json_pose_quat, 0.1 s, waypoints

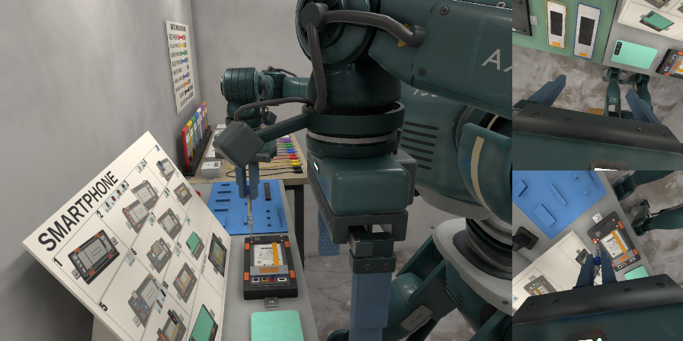R 390 -79 964, 0 1 -100, -93 37 0, 13. L 300 315 1051, 0 0 -100, 0 -100 0, 110. Base. Camera 368 562 1248, 1 -94 -35, -100 1 -5
{"right": {"position": [0.390, -0.079, 0.964], "rotation": [0.002, -0.560, 0.829, 0.004], "gripper": 0.013}, "left": {"position": [0.300, 0.315, 1.051], "rotation": [0.000, 1.000, 0.000, 0.000], "gripper": 0.110}, "base": [0.000, 0.000, 0.000]}

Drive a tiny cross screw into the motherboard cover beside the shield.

{"right": {"position": [0.389, -0.080, 0.960], "rotation": [-0.002, -0.249, 0.968, 0.004], "gripper": 0.000}, "left": {"position": [0.301, 0.314, 1.052]}}
